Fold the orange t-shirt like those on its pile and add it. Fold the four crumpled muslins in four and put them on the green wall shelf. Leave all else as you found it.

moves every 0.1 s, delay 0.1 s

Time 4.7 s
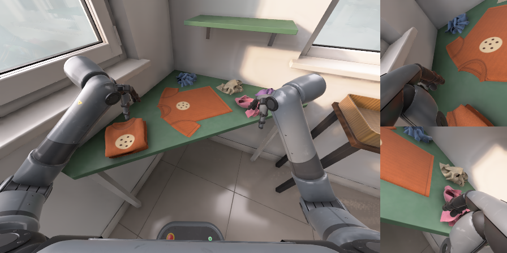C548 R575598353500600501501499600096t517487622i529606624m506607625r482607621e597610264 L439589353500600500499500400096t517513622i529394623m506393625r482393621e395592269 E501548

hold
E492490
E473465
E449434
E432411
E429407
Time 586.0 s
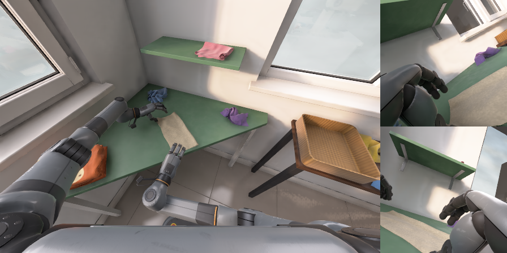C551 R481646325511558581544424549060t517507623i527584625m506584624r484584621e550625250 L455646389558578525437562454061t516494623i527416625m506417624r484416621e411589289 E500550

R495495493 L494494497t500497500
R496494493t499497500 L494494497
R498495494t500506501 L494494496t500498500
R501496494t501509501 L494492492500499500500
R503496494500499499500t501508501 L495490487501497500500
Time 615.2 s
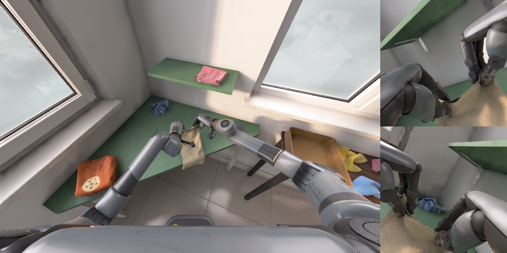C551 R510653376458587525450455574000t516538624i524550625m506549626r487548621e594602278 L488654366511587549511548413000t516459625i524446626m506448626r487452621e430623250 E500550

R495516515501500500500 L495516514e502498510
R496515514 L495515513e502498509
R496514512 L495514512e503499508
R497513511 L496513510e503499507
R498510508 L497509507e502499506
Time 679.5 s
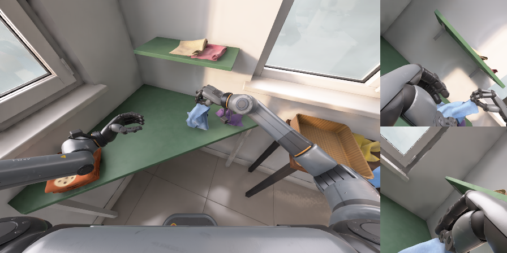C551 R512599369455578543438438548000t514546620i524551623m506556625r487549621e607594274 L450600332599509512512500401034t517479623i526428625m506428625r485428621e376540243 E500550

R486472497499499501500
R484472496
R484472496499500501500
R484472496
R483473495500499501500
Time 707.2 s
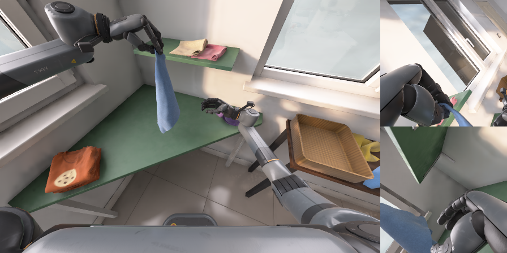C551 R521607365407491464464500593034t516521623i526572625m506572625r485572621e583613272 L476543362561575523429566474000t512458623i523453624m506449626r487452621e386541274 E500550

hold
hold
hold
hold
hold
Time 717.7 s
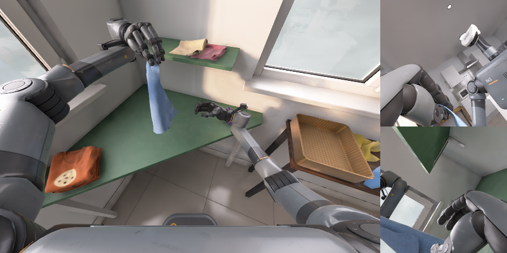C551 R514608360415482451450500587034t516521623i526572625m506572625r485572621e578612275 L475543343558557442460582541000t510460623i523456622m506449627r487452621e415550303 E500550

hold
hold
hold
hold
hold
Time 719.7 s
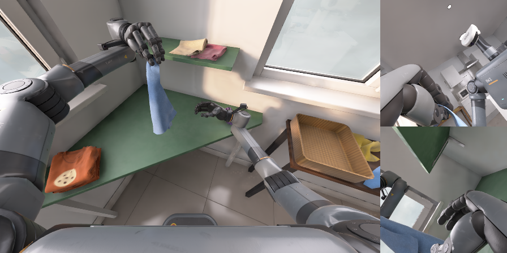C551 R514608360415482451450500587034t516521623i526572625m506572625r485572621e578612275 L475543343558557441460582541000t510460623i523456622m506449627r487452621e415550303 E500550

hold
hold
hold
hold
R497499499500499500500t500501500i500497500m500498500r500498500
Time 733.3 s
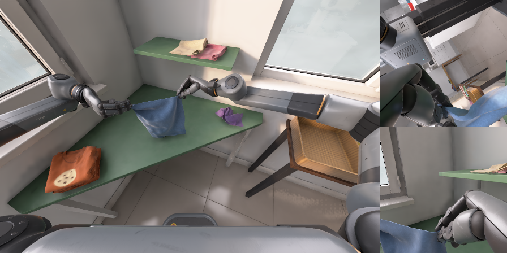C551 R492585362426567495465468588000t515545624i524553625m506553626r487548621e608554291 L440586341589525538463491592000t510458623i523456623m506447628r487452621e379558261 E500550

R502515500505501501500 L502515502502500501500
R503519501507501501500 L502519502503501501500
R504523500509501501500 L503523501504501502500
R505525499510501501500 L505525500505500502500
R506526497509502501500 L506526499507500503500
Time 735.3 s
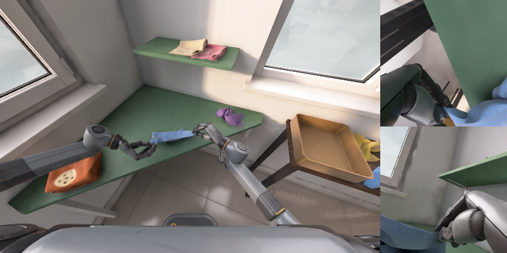C551 R510635344424554537476424561000t515545624i524552625m506553626r487548621e583623231 L458635323584520551472437572000t509457622i523456623m506445628r487452621e377568248 E500550

R509522486505501501500 L509521486505500502500
R509522486505501500500 L509522486505500502500
R508520488504501500500 L508520487504500502500
R507518489504500501500 L507517489503500501500
R506514491503500501500 L505513491502500501500
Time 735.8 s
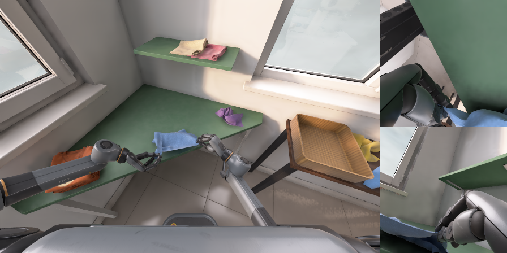C551 R515645337424549543478419554000t514545624i524552625m506553626r487548621e575624222 L463646317583518552473430567000t509457622i523456622m506445628r487452621e378573244 E500550

R504509494 L504509494
R501504497501500500500 L502504497
hold
hold
hold
R501501499 L499500498
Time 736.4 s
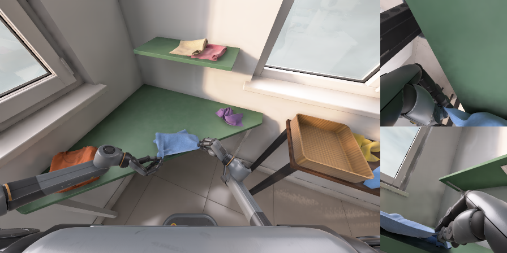C551 R516648335424548544479418553000t514545624i524552625m506553626r487548621e574624220 L464648315583518552474430566000t509457622i523456622m506445628r487452621e378574244 E500550

R502502497 L499501496
R502503496 L499502495501500500500
R502503497 L498502495
R502503497 L498502495
R502503496 L498502496
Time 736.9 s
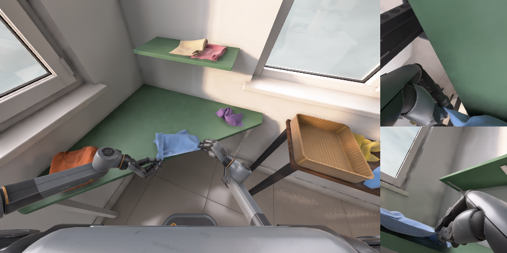C551 R516649333424548544479418553000t514545624i524552625m506553626r487548621e573624219 L463649313583518552474429566000t509457622i523456623m506445628r487452621e378574242 E500550

R501503496 L498502496
R501502497 L498501496
L499501497
hold
R501500500
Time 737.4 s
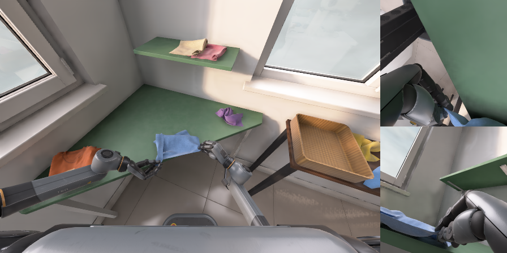C551 R517650332424548544479418553000t514545624i524552625m506553626r487548621e573624218 L463650311583518552474429566000t509457622i523456623m506445628r487452621e378573241 E500550

hold
Lt511474488i499511494m500516491
Lt509485494i500501499m500508494r499494501
Lt508506500i501485503m500494496r499483502
Lt507521502i502474503m500484497r498481500
Lt507525502i503473502m500485498r498482499
Lt503520501m500487499
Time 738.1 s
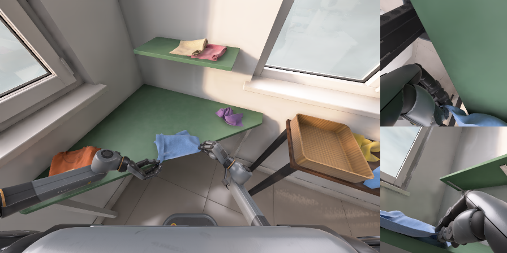C551 R517650332424548544479418553000t514545624i524552625m506553626r487548621e573624218 L463650311583518553474429566015t516468623i525438625m506435625r486436622e378573241 E500550

Lt501508500r499493499
Lt500501500m500498500
hold
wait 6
L499500499
L498500498
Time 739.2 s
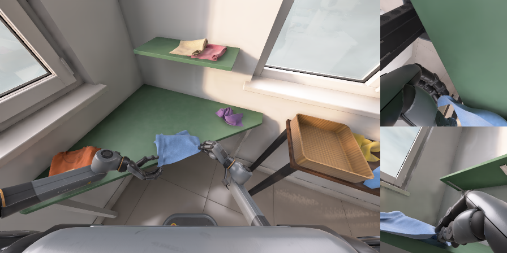C551 R517650332424548544479418553000t514545624i524552625m506553626r487548621e573624218 L463650311583518553474429566037t517480624i526426625m506427625r485426621e378573241 E500550

L495501497
L494501496
L493501495
L492500494
L491500494
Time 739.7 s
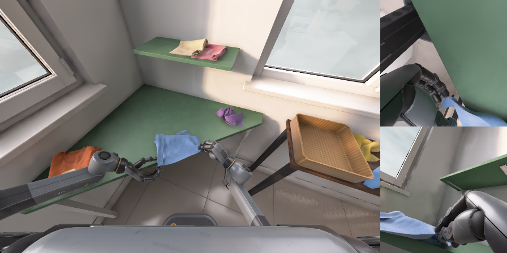C551 R517650332424548544479418553000t514545624i524552625m506553626r487548621e573624218 L460650309583518553474429566037t517480624i526426625m506427625r485426621e377571239 E500550

L491500493
L490500492
L488500491
L487500490
L487500490
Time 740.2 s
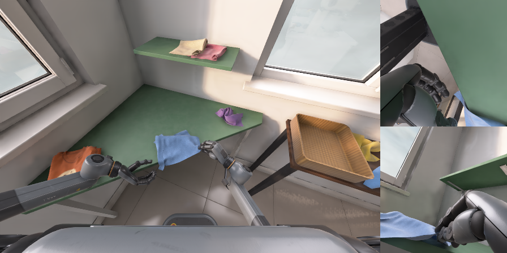C551 R517650332424548544479418553000t514545624i524552625m506553626r487548621e573624218 L454650305583518552474429566037t517480624i526426625m506427625r485426621e376567235 E500550

L492500494
hold
L500500500
hold
hold
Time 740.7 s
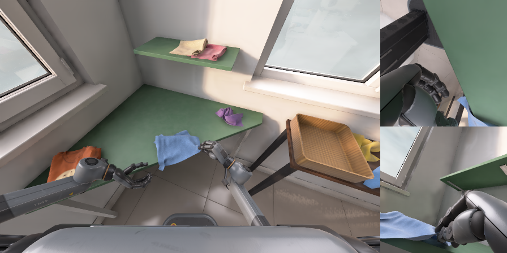C551 R517650332424548544479418553000t514545624i524552625m506553626r487548621e573624218 L451650302583518552474429566037t517480624i526426625m506427625r485426621e376565233 E500550

L502497495499498498500t500501500i500499500m500498500r500499500
L505493489497497496500t500507500i501493500m500493500r499493500
L508488482496496494500t500512500i501488500m500487500r499488500
L510486479495494491500t500511500e499487490
L511487479494493489500
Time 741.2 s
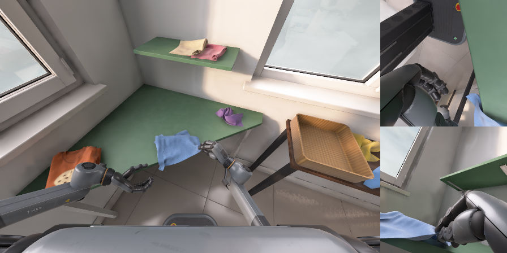C551 R517650332424548544479418553000t514545624i524552625m506553626r487548621e573624218 L454646296581514557463436567057t517490624i527416625m506416625r484416621e375561230 E500550

L511489481493492488500
L509491485492492488500
L508493488492492487500
L508494490492492487500
L508495491492492487500
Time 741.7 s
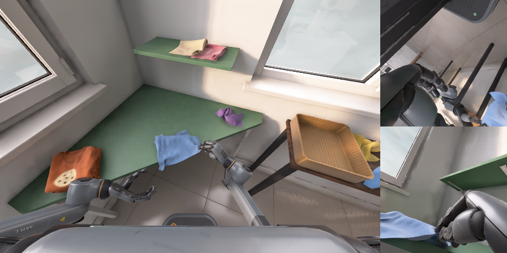C551 R517650332424548544479418553000t514545624i524552625m506553626r487548621e573624218 L459641289574505567441457568061t517492624i527415625m506414625r484414621e376561223 E500550

L507495491492492487500
L507496492492491487500
L507497494492491487500
L507498495493492487500
L506499496493492487500
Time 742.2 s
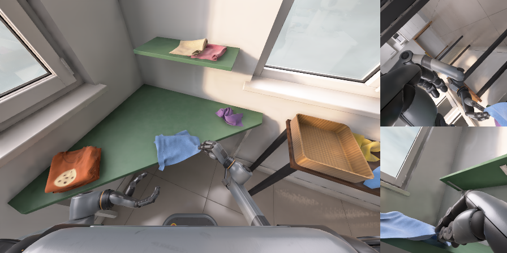C551 R517650332424548544479418553000t514545624i524552625m506553626r487548621e573624218 L462638285562498578423484561061t517492624i527415625m506414625r484414621e378568216 E500550

L506500497493492488500
L506501498493492488500
L507501499494492487500
L507502500494492487500
L507504500493492487500
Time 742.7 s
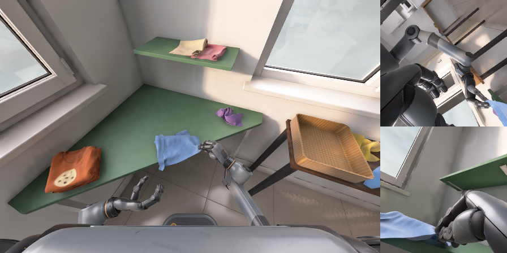C551 R517650332424548544479418553000t514545624i524552625m506553626r487548621e573624218 L465639285549495587414511549061t517492624i527415625m506414625r484414621e382577209 E500550

L506506499492492487500
L506506499492492487500
L506506500492492488500
L507507500491493488500
L506508500491492487500e511515494
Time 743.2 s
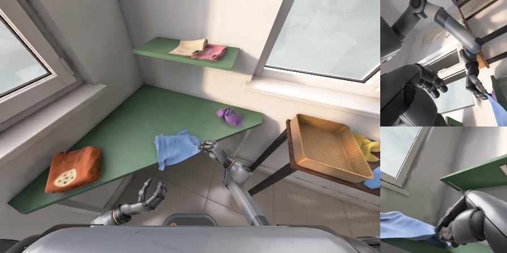C551 R517650332424548544479418553000t514545624i524552625m506553626r487548621e573624218 L468642285535499594413538532061t517492624i527415625m506414625r484414621e389586203 E500550

L506508501492492487500e512515493
L505507501492492487500e514515491
L505507500492492488500e515513490
L505508500492492488500e515512490
L505507501492492488500e514511491
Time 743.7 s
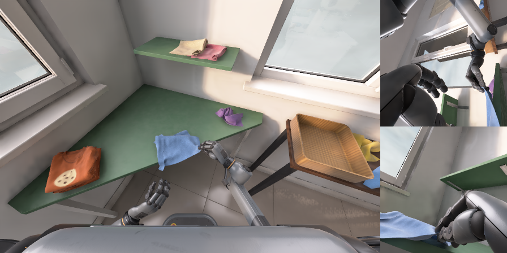C551 R517650332424548544479418553000t514545624i524552625m506553626r487548621e573624218 L470647286520506598422562512061t517492624i527415625m506414625r484414621e396594199 E500550

L504506502492492488500
L504506502492492489500
L504506503493492489500
L504506504493492488500
L503506505493491487500
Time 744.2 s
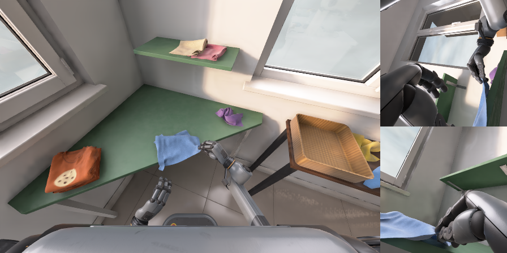C551 R517650332424548544479418553000t514545624i524552625m506553626r487548621e573624218 L471651287508517598438578492061t517492624i527415625m506414625r484414621e404600195 E500550

L503507505492491488500
L503507506492492488500
L503506507493492487500
L502506508493492487500
L502506509492492487500
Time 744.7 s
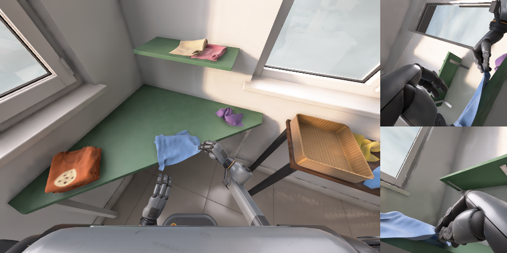C551 R517650332424548544479418553000t514545624i524552625m506553626r487548621e573624218 L472655291498529596461588473061t517492624i527415625m506414625r484414621e414605191 E500550

L502506509492492487500
L502507509493492487500
L502506508493492488500e514506498
L501505508494493490500
L501504506495495492500
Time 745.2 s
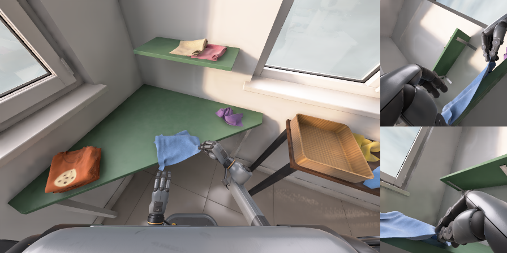C551 R517650332424548544479418553000t514545624i524552625m506553626r487548621e573624218 L473659295493542591487590458062t517492624i527415625m506414625r484414621e422608190 E500550

L501503504497497495500
L500501501498498498500
hold
L500500500
hold
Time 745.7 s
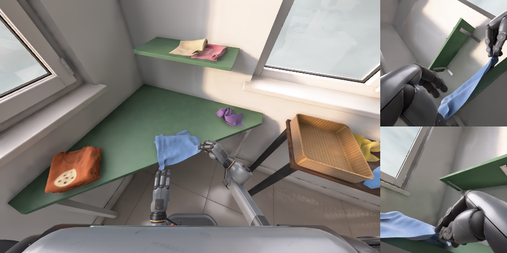C551 R517650332424548544479418553000t514545624i524552625m506553626r487548621e573624218 L473660296492545589493589454062t517492624i527415625m506414625r484414621e424608189 E500550

L501500501
L507502504500498500500
L512505506500497501500
L514506508499496502500
L514505508499496502500
L512505508500497502500
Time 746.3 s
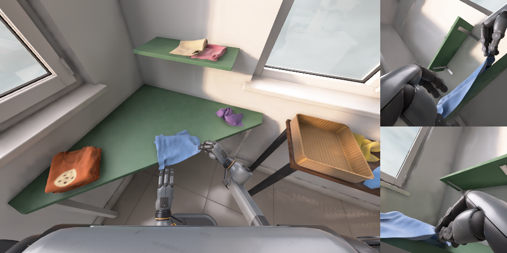C551 R517650332424548544479418553000t514545624i524552625m506553626r487548621e573624218 L477662299487546588494588453062t517492624i527415625m506414625r484414621e432613191 E500550

L510506508500497502500
L508505508499498501500
L507505508499498501500
L506505508
L504505508
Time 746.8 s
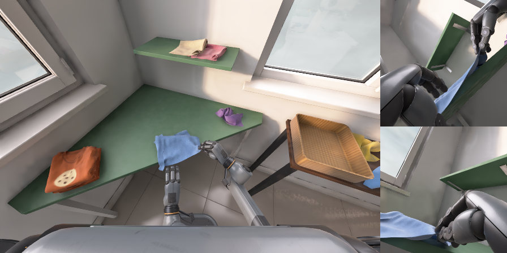C551 R517650332424548544479418553000t514545624i524552625m506553626r487548621e573624218 L482665303481546587493588452062t517492624i527415625m506414625r484414621e438616195 E500550

L502505508
L500506509
L499506510
L499505510
L499503509
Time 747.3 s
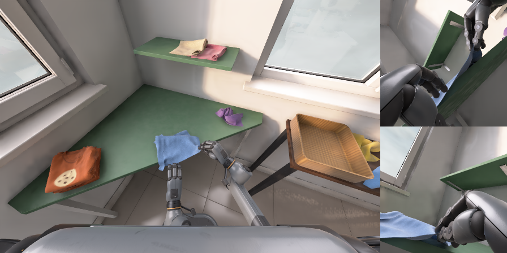C551 R517650332424548544479418553000t514545624i524552625m506553626r487548621e573624218 L482668308481546587493588452062t517492624i527415625m506414625r484414621e440619199 E500550

L498503507
L496502504
L495500501
L492500498
L489500496
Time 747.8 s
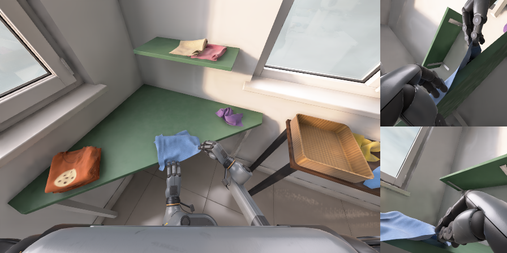C551 R517650332424548544479418553000t514545624i524552625m506553626r487548621e573624218 L480669311481546587493588452062t517492624i527415625m506414625r484414621e439619200 E500550

L488500496
L488500496
L489500497e491497498
L490500497e491497498
L490499497e492497497
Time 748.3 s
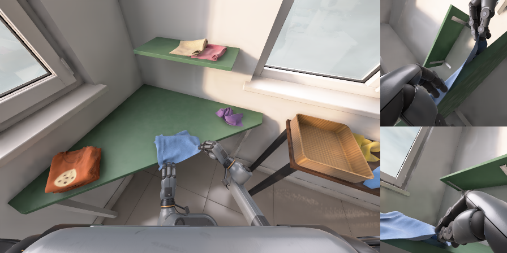C551 R517650332424548544479418553000t514545624i524552625m506553626r487548621e573624218 L474669309481546587493588452062t517492624i527415625m506414625r484414621e434617198 E500550

L489498497
L489498497
L490498497
L490498497
L490497497
